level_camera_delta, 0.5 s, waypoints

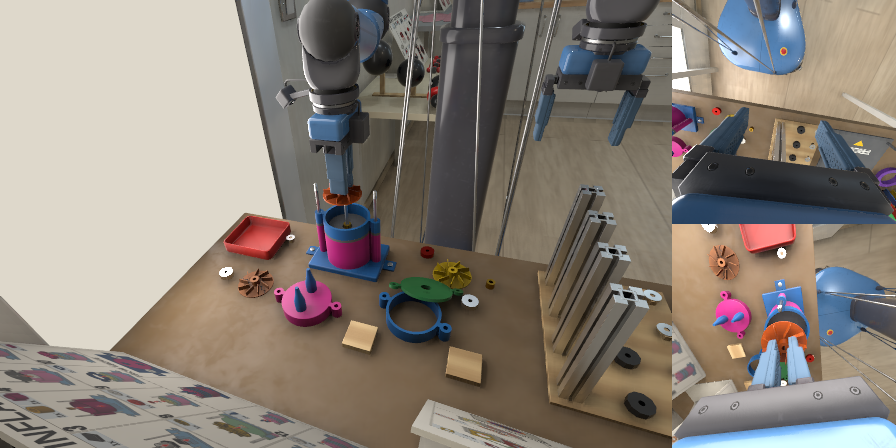R -15 288 495, 0 100 -1, 37 1 93, 15. L 360 246 524, 0 100 0, 93 0 -36, 94. Base. Camera 462, -5 60 80, 100 8 0

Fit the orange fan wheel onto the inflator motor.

R505507504501500499496 L500500499 B500500500
